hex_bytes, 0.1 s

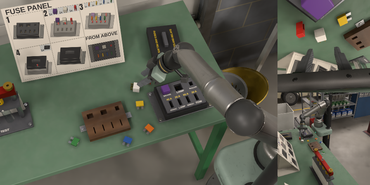R 38 1257 818, -60 80 6, -27 -14 -95, 46. Camera 2161, 2 86 52, 100 -2 0

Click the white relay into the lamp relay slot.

8217F9851818815765957
